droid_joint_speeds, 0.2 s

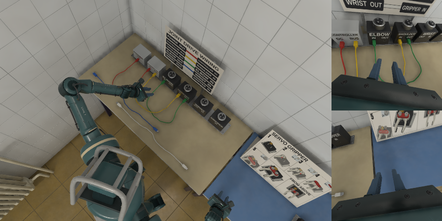R joints 11 43 1 125 45 -82 11, 483 -300 930, 68 18 -71, 25 -97 0, 30. L joints -2 117 -28 120 40 -13 71, 455 436 936, 73 -6 -68, -8 -100 0, 30. Torso joints 357. Base. Camera 171 -124 2262, 21 29 -93, 85 -53 3

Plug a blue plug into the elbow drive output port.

[0.00, 0.00, 0.00, 0.00, 0.00, 0.00, 0.00, 0.73, -0.09, -0.10, 0.12, -0.03, 0.05, -0.11, -0.21, 0.73, 0.002, 0.000, 0.000, 0.00]
